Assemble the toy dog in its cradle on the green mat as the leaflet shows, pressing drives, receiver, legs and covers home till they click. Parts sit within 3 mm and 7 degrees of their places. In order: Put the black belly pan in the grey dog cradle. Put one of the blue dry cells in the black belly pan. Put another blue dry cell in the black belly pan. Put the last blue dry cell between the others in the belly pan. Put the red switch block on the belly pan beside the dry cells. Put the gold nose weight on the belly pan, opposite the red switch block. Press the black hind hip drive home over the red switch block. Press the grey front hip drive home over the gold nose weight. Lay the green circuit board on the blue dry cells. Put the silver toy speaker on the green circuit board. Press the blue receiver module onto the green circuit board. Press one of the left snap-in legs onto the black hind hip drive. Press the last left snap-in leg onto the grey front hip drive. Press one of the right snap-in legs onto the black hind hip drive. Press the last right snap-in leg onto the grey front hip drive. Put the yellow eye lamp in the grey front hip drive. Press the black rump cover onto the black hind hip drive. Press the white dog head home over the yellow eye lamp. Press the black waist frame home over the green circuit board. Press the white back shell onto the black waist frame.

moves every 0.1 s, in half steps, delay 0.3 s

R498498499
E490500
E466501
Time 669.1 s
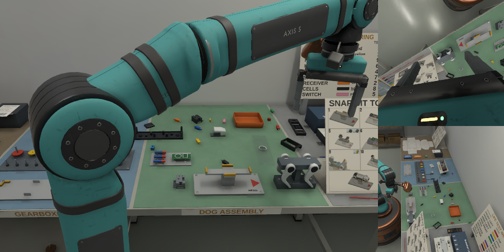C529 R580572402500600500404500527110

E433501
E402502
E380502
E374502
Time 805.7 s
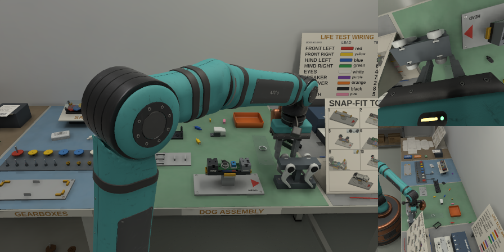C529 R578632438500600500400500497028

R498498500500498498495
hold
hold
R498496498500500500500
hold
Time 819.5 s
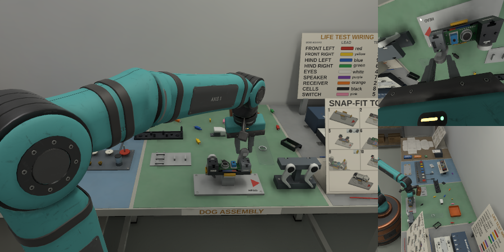C529 R545626438511597521401512499027

R498512498
R498514498
R498514498
R498514498
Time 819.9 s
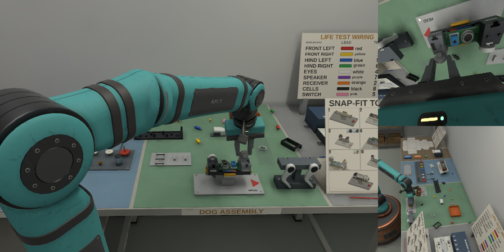C529 R545629438511597521401512499027

R500514498
R500512498
R498516498
R498516498
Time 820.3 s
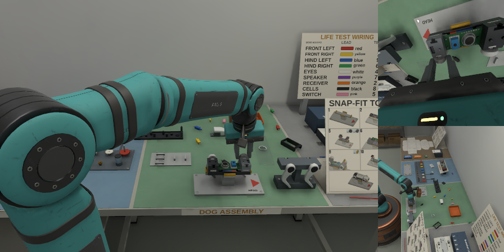C529 R544631438511597521401512499027

R498514498
R498504498
R498498498
R498496498
hold
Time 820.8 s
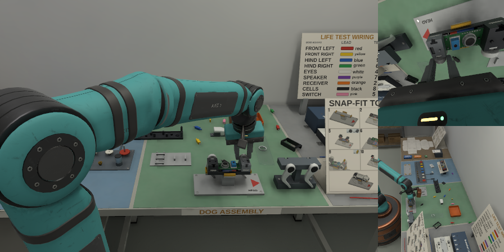C529 R545632438511597521401512499027

hold
R500496498500500500510
R500496498500500500509
hold
hold
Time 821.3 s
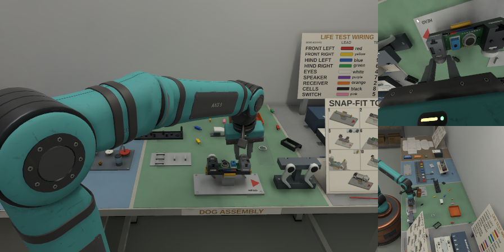C529 R544632438511597521401511499027

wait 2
R498484500500500498505
R500468498
R514446492500500500500
R534436482496500502500
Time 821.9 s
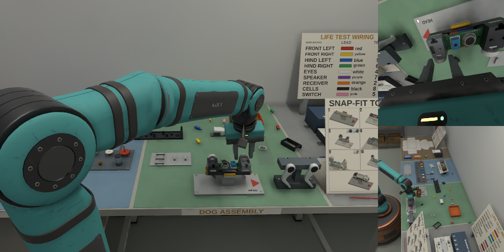C529 R545631438511597521401511499036

R570450465488500506500
R601474449480500510500
R619494442476500514500
R617500442476500514500
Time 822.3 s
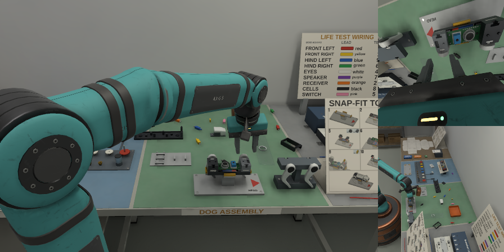C529 R548622437511598519401511499041

R603500448480500512500
R583500458484500508500
R553508471490500504500
R528514485
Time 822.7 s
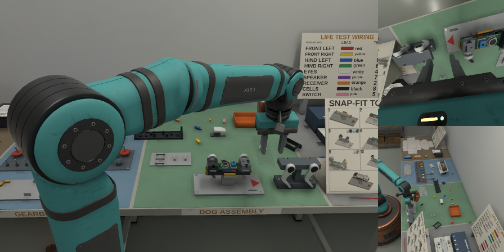C529 R569621427503600506400503497041

R508512494
hold
hold
R498498498
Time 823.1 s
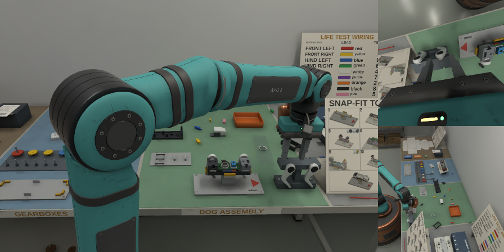C529 R578622423500600501400500497041

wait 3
R496506498
R496518498500498500500
R496532498
R498540500
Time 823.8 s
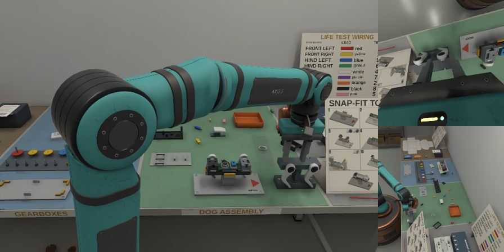C529 R579623423500600500400500497041

R498536500
R498526498
R498512498
hold
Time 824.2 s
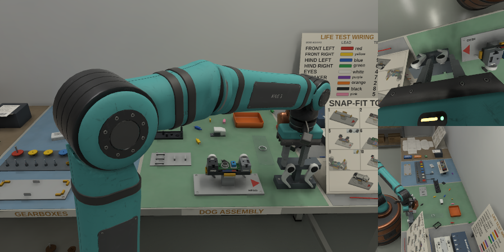C529 R578629423500600500400500496041

hold
hold
hold
hold
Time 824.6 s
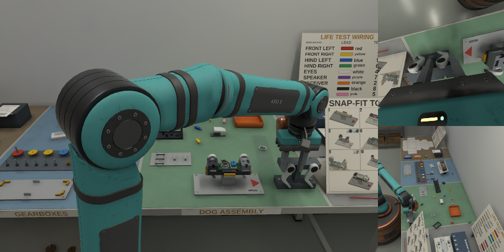C529 R578632423500600500400500496041

hold
R498498500500500500482
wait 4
R498498498500500498495
hold
hold
R498484498500500500500
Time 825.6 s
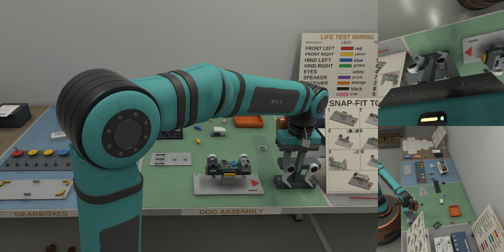C529 R578632423500600500400500496027

R498466498
R498434498
R498404500
R494376498
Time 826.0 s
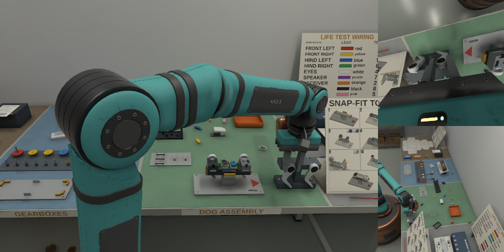C529 R578631423500600500400500496027

R482366497
R438396498
R390438496
R352474495
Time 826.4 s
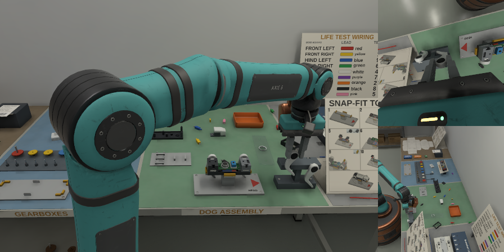C529 R578614422500600500400500496027

R342488494
R340496496500502502500
R342500496
R342504494
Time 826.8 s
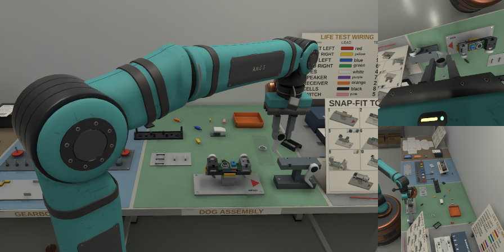C529 R559603422501600500400501496027

R350516493
R390552495
R438590496
R476606499
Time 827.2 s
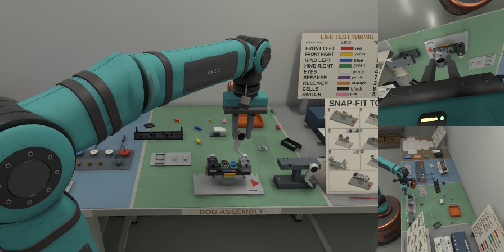C529 R531603421501600500400501497027

R492594500
R496566498
R498544498
R498522496
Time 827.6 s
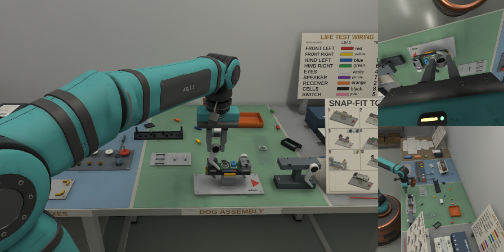C529 R520618421500600499400500497027

R500508498
hold
hold
hold
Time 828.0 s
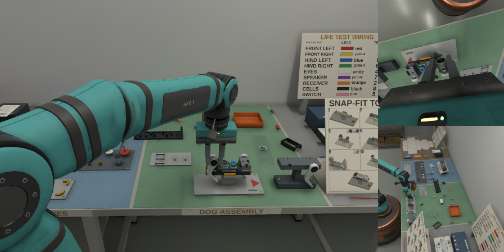C529 R519626421500600500400500497027

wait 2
R498504498502502500490
R498510496504502500500
R498512496
R500512498
R500512500
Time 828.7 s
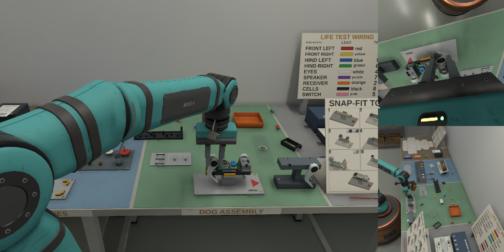C529 R519627421500600500400500498027

R500514498
R500514498
R498514498
R498514498
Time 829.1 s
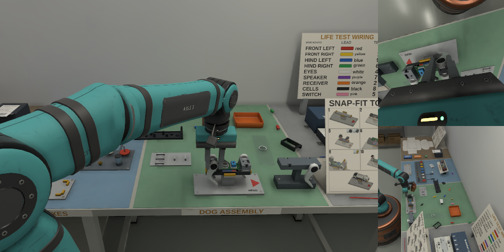C529 R519629421500600501400500498027

R498512498
R500512498
R500516498
R500516498
